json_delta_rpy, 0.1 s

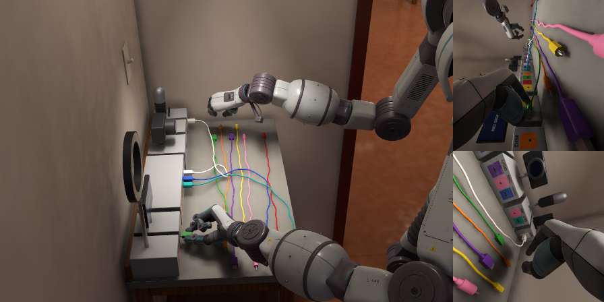R 738 -375 78, 28 -59 -75, 95 25 17, 7, tips 21 39 153, 24 77 155, 9 54 93. L 689 227 41, 86 7 -51, -22 95 -23, 1, tips 16 -43 153, 24 -74 155, 9 -55 78. Base. Camera 327 1274 1084, 19 -80 -57, -98 -21 -4

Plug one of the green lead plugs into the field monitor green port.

{"left": {"position": {"x": 0.4, "y": 0.3, "z": -0.3}, "rotation": {"roll": -0.3, "pitch": 0.0, "yaw": -0.1}, "grip": 0.00, "index": {"index_x": 0.0, "index_y": 0.5, "index_z": -1.0}}}
